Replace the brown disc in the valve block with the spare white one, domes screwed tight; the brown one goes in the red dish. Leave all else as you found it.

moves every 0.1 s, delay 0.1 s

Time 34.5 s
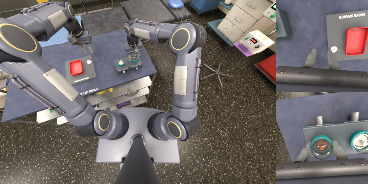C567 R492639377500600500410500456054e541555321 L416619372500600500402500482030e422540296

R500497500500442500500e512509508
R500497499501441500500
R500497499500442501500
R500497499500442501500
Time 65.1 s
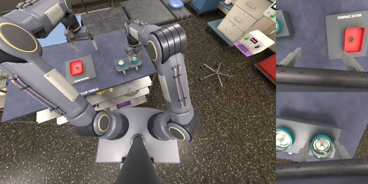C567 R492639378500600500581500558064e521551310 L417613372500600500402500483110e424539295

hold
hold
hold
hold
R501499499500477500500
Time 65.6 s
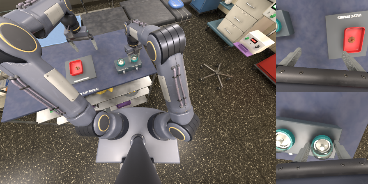C567 R492639378500600500582500557064e521551310 L417613372500600500402500483110e424539295

R501499499500453500500
R502499499500442500500
R502499499500443500500
R501499499500442500500
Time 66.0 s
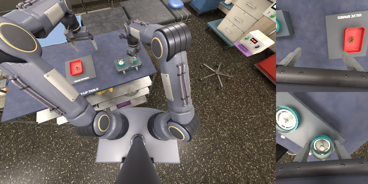C567 R492639378500600500532500595064e524551312 L417613372500600500402500483110e424539295

R500499499500443500500
R501499499500442500500
R501499499500442500500
R501499499500443500500
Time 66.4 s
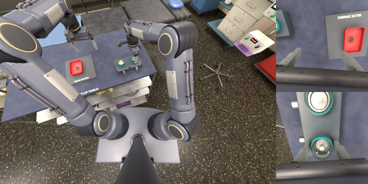C567 R492639378500600500451500587064e530551315 L417613372500600500402500483110e424539295

R501499499500442500500
R501499499499443500500
R501499499499442500500
R501500499500442500500
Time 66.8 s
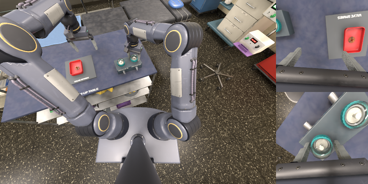C567 R492638378500600500403500523064e536553318 L417613372500600500402500483110e424539295

R501500499500442500500
R501499499500442500500
R501499499500443500500
R501499498500443500500
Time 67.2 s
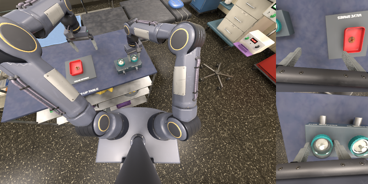C567 R492638378500600500418500442064e540555321 L417613372500600500402500483110e424539295

R501499498500443500500
R500499499500443500500
R501500499500442500500
R501500499500442500500e512511510
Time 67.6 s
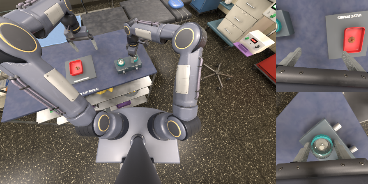C567 R491638378500600500487500401064e545557324 L416613372500600500402500483110e424539295

R501499499500442500500
R501499499500443500500
R501499499500442500500
R500499499500443500500
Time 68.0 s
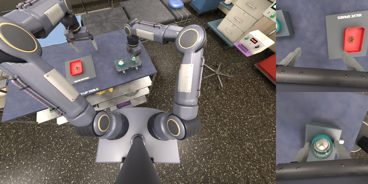C567 R492639378500600500565500424064e549561327 L416613372500600500402500483110e424539294

R501499499500442500500
R501500499500442500500
R501500499500441500500
R500499499500442500500
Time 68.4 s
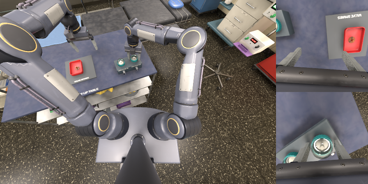C567 R492639378500600500600500498064e552565329 L416613372500600500402500483110e424539295

R501499499500446500500
R501499499500460500500
R501499499500479500480
R500499499500491500500e502506503
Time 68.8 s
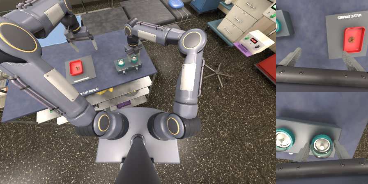C567 R492638378500600500580500560064e554568331 L416613372500600500402500483110e424539294

R501499499500496500500
hold
hold
hold
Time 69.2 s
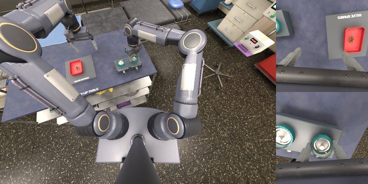C567 R492638378500600500577500564055e555569332 L417613372500600500402500483110e424539294

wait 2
R501499499500523500500
R501500499500546500500
R501500499500557500500
R501500499500557500500
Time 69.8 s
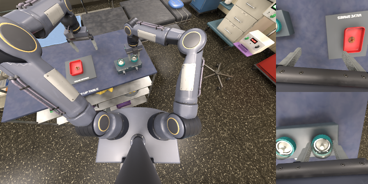C567 R492638378500600500596500527055e554568331 L416613372500600500402500483110e424539295

R501500499501557500500
R501500499501558500500
R500500499500558500500
R500500499500557500500
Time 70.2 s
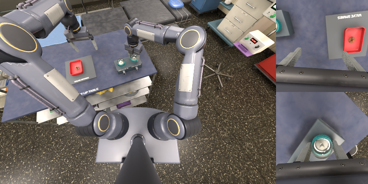C567 R492639378500600500585500447055e551563328 L416613372500600500402500483110e424539295

R500500499500557500500e493495496
R500500499500558500500
R500500499501558500500
R500500499500558500500
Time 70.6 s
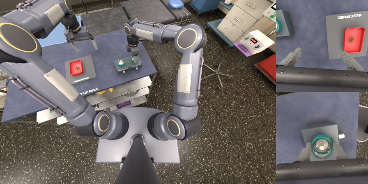C567 R492639378500600500518500402055e547560326 L416613372500600500402500483110e424539295

R500500499500558500500
R500500499501557500500
R500500499500559500500
R500500499500558500500
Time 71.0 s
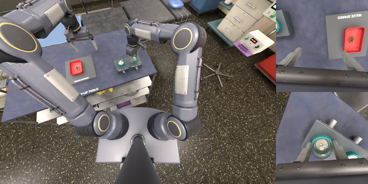C567 R492639378500600500439500421055e543557323 L416613372500600500402500483110e424539295

R500500499501557500500
R500500499500558500500
R500500499500559500500e490497495
R501500499500559500500
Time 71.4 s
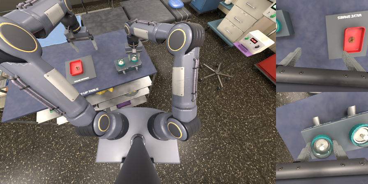C567 R492639378500600500400500492055e538554320 L416613372500600500402500483110e424539295

R501500499500558500500
R501500499500557499500
R501500499500557499500
R501500499500557500500
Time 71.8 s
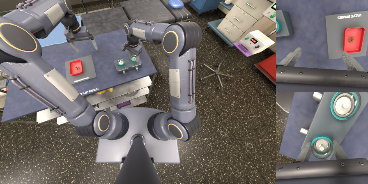C567 R492639378500600500428500569055e534552317 L416613372500600500402500483110e424539295

R501500499500557500500
R501500499500557499500
R501500499500559500500
R501500499500558500500
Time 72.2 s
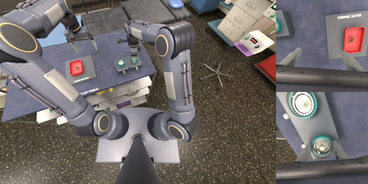C567 R492639378500600500502500600055e528551314 L417613372500600500402500483110e424539295

R501500499500558500500
R501500499500555500500
R501499499500540500500
R501499499500522500510
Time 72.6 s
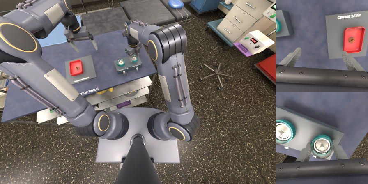C567 R492639378500600500573500568055e521551311 L417613372500600500402500483110e424539295

R501499499500509500509
R501499499500504500500
R501499499500502500500
hold
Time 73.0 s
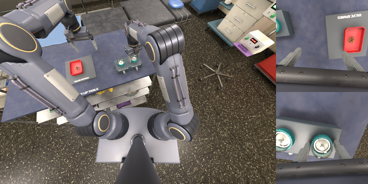C567 R492639378500600500582500558064e520551310 L417613372500600500402500483110e424539295

hold
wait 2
R501500499500477500500
R501500499500453500500e515500509
R501499499500443500500
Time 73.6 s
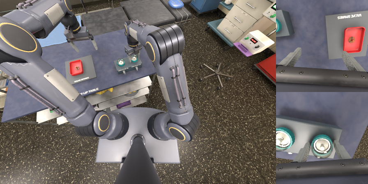C567 R492639378500600500575500566064e520551310 L417613372500600500402500483110e424539295

R501498499500443500500
R501499499500443500500
R501499499500442500500
R501499499500443500500
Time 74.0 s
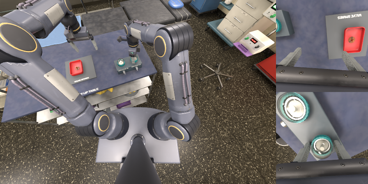C567 R492639378500600500500500600064e527551314 L417613372500600500402500483110e424539295

R501499499500442500500
R501499499500443500500
R501500499500443500500
R501500499499442500500
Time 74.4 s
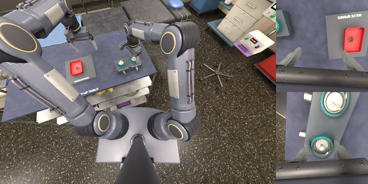C567 R492639378500600500427500568064e533552317 L417613372500600500402500483110e424539295

R501500499499442500500
R501499499500442500500
R501499499500442500500
R501499499500443500500
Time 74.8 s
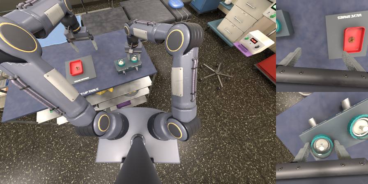C567 R492639378500600500400500491064e538554320 L417613372500600500402500483110e424539295

R500500499500442500500e514509510
R501499499500442500500
R501499499500442500500
R501499499500443500500
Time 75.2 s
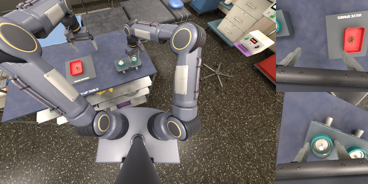C567 R492639378500600500440500420064e543557323 L417613372500600500402500483110e424539295

R501500498500442500500
R501500498500442500500
R501500499500443500500
R500499499500443500500
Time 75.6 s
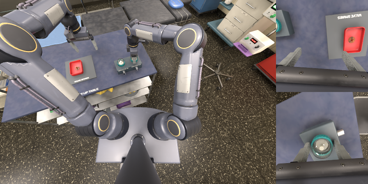C567 R492639378500600500519500402064e547560326 L416613372500600500402500483110e424539295

R501499499500443500500
R501499499500441500500
R501500499500442500500
R501499499500443500500
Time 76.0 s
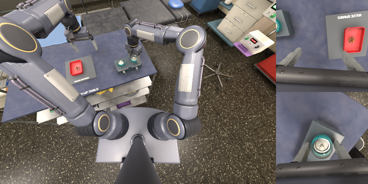C567 R492639378500600500586500449064e551563328 L416613372500600500402500483110e424539295

R501499499500443500500e507513507
R500499499500442500500
R500500499500446500500
R501499499500461500500
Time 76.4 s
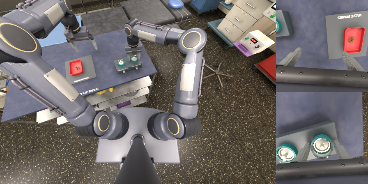C567 R492639378500600500596500529064e553567331 L416613372500600500402500483110e424539294

R501499499500479500480
R501499499500490500500
R500499499500496500500
R501500499500498500500
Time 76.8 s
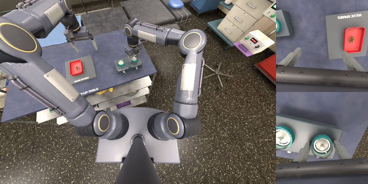C567 R492639378500600500577500563064e554569332 L416613372500600500402500483110e424539294

hold
hold
hold
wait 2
R501500499500524500500
